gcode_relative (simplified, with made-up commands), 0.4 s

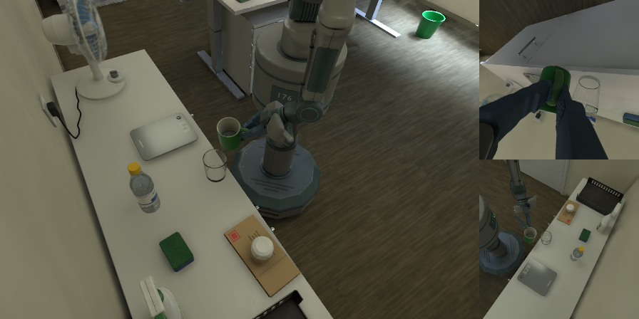R 386 -117 120, 1 -72 -69, 96 20 -19, 13. Camera 1044 10 862, -59 -13 -80, -24 97 2

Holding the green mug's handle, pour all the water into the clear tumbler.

G91 G1 X10.5 Y-19.8 Z-9.1 A-0.5 B0.6 C-1.5 S0.0
